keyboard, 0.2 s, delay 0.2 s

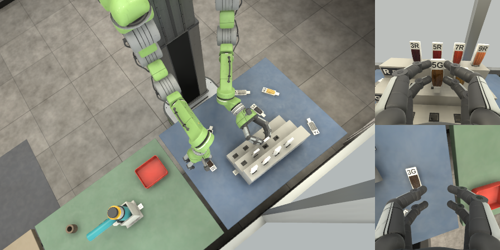R -107 1171 260, -16 98 -11, -89 -19 -42, 40, tips 18 -28 146, 18 28 146, -18 28 146, -18 -29 147. L 186 1104 334, 60 14 -79, -79 -1 -61, 22, tips 18 19 146, 18 -19 146, -18 -19 146, -18 19 146. Base. Camera 1257, -12 93 35, 99 13 0

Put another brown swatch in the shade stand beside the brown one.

R> d15 f15 i2 q3 l3 x1 L> d2 f3 s1 k1 l1 x15
